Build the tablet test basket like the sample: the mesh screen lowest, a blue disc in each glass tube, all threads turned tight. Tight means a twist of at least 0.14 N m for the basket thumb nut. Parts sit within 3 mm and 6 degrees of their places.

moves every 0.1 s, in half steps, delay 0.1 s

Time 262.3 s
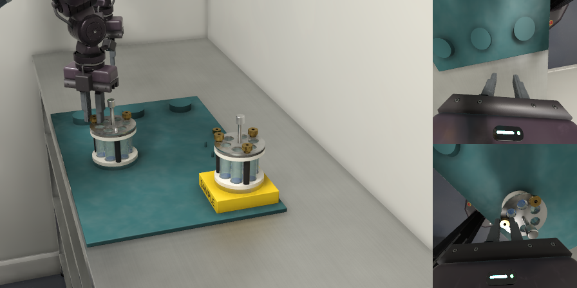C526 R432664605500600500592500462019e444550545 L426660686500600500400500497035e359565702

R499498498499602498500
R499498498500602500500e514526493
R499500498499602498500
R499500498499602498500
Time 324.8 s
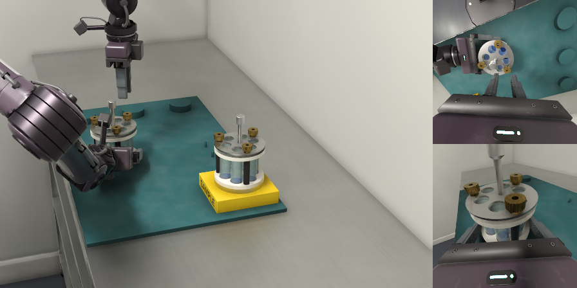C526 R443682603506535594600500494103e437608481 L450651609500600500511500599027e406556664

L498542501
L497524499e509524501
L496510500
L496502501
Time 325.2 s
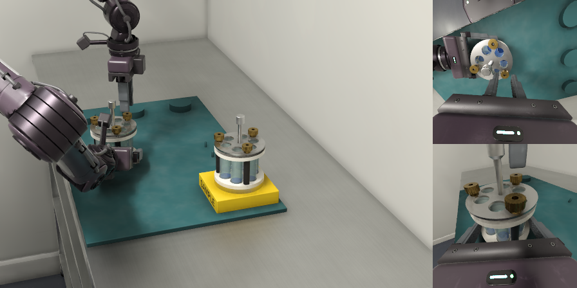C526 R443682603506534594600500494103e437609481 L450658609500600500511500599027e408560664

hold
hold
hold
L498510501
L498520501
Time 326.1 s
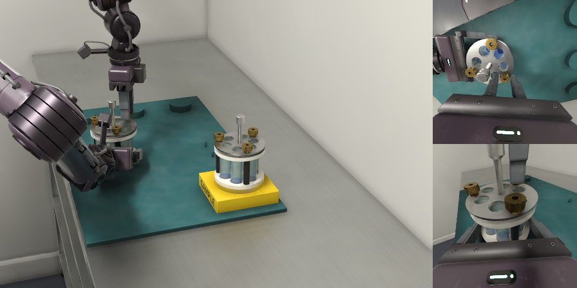C526 R443682603506535594600500494103e437609481 L450663609500600500511500599027e409564664

hold
hold
L498498501500500500473
hold
hold
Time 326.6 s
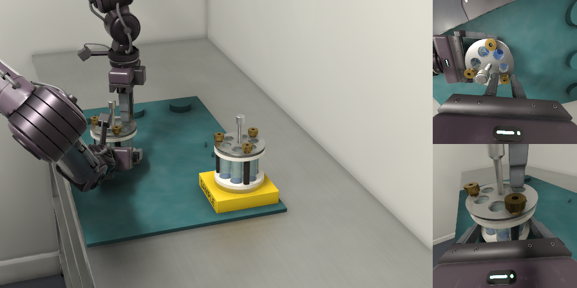C526 R443682603506535594600500494103e437609481 L450664609500600500511500599023e409564664

hold
hold
hold
L498500501499546498500
L498500501499592498500e498474488
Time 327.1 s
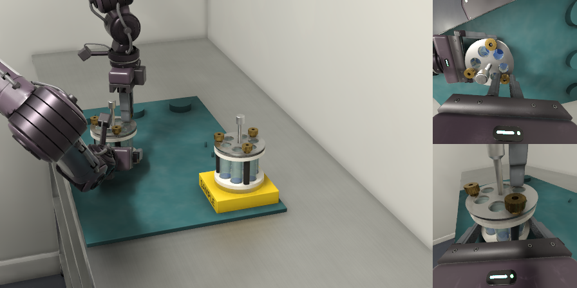C526 R443682603506535594600500494103e437609481 L450664609500600500511500599019e409564664

L498500501500606500500
L498500501500608500500
L498500501500610500500e498474482
L498500501500610500500
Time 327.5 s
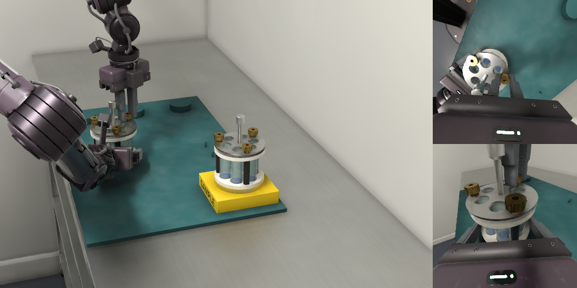C526 R443682603506534594600500494103e437608481 L450664609500600500576500565019e409559661

L498500501500608500500e495468476
L498500501500608500500
L498500501500608500500
L498500501500608500500
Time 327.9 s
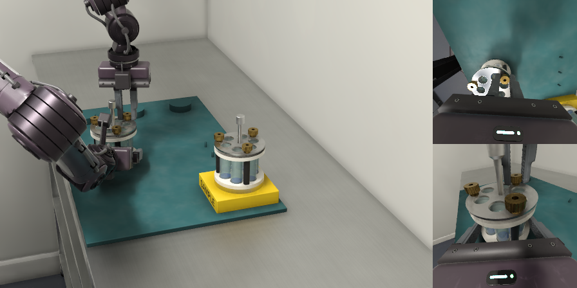C526 R443682603506535594600500494103e437609481 L450664609500600500598500478019e408551655

L498500501500610500500e500490487
L498500501500610500500e502502499
L498500501500608500500e503506503
L498500501500608500500e501502497
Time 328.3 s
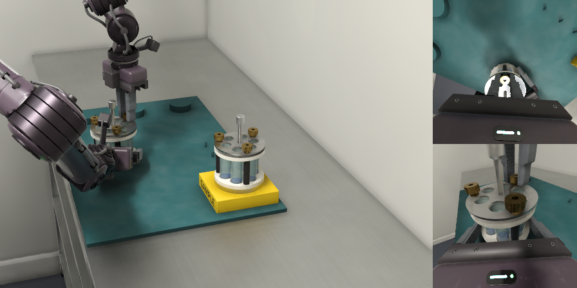C526 R443682603506535594600500494103e437608481 L450664609500600500550500414019e407549654

L498500501500610500500e502502499
L498500501500610500500e501500497
L498500501500610500500e501500497
L498500501500610500500e503504501
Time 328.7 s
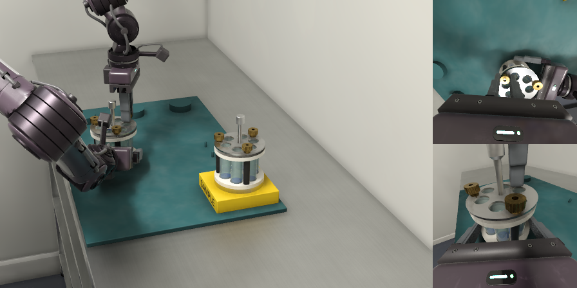C526 R443682603506535594600500494103e437609481 L450664609500600500471500404019e407549653

L498500501500610500500e502502499
L498500501500612500500e500500496
L496500501500612500500e501500497
L496500501500610500500e502500499
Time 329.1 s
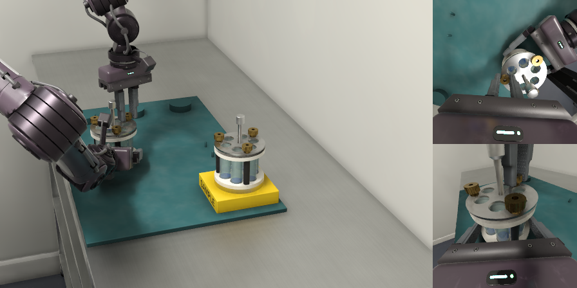C526 R443682603506534594600500494103e437609481 L451664609500600500410500457020e407549653

L496498501500610500500e502502499
L496498501500612500500e501502497
L498500501500612500500e500498494
L498500501500612500500
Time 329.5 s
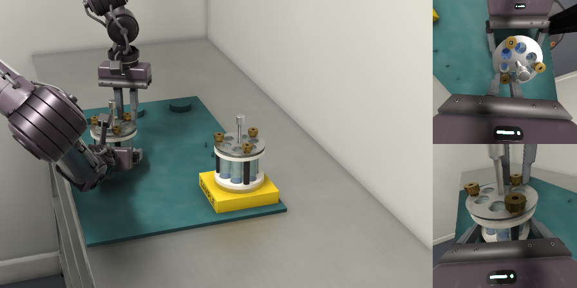C526 R443682603506535594600500494103e437609481 L450664609500600500407500537020e407549653

L497500499500612500500
L496498501500604500510
L496498501500564500507
L498498501500524500500
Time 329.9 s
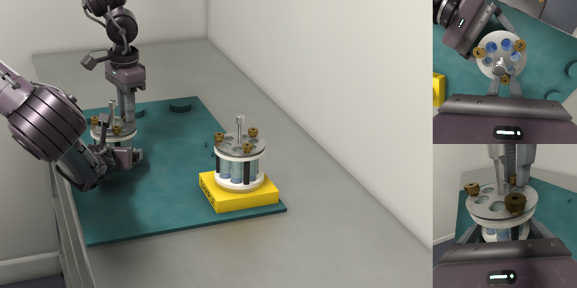C526 R443682603506534594600500493103e437609481 L450664609500600500453500588020e406545648

hold
hold
hold
hold
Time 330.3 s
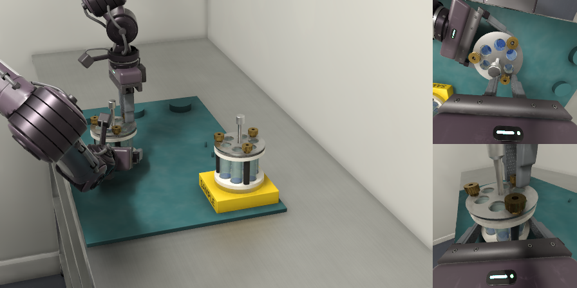C526 R443682603506535594600500493103e437609481 L450664609500600500462500593027e406544647

hold
L496498501500456500500
L496498501500410500500
L499500503500396500500
L499500503499396498500
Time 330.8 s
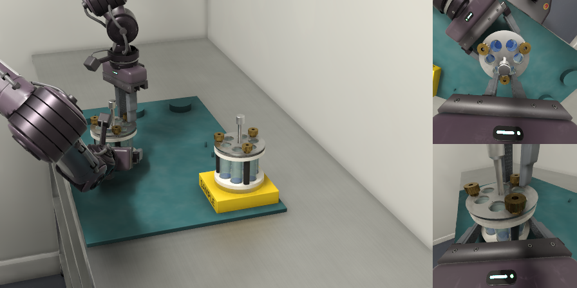C526 R443682603506535594600500493103e437609481 L451664609500600500421500561027e407548652

L496500501499394498500
L496498500500394500500
L497498499500396500500
L498500501500396500500e506526517
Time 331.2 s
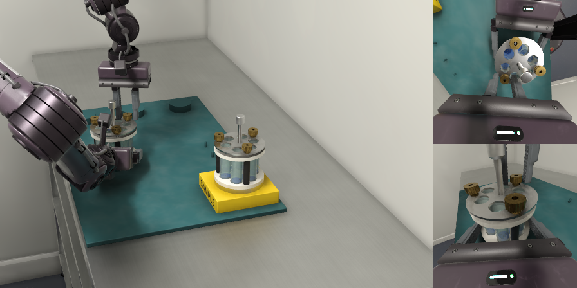C526 R443682603506535594600500493103e437609481 L450664609500600500400500495027e408553657

L496500501500394500500
L496498501500394500500
L496498501500394500500
L498498501500396500500
